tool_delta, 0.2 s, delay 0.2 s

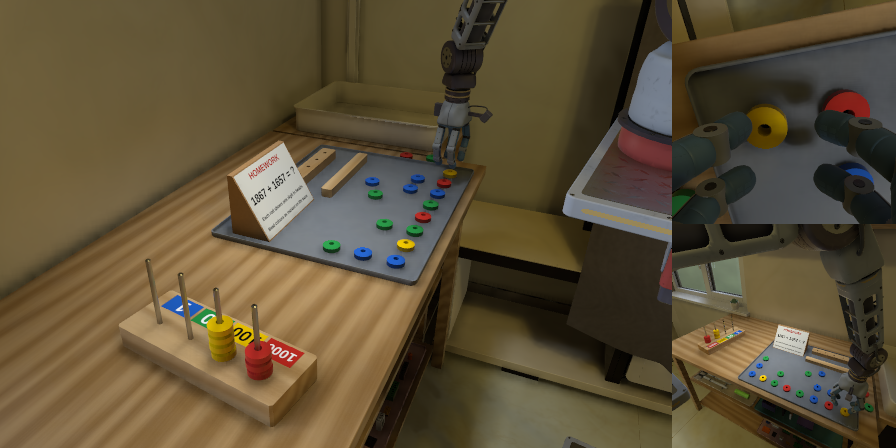R 293 525 1281, 0 100 -1, -54 -1 -84, 36, tips 19 -26 146, 18 26 146, -18 26 146, -18 -26 146. Base. Camera 587, 0 49 87, 100 -1 0

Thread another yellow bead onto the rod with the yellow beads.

R500485503501500500500t500500500i500500500m500500500r500500500 B500500500
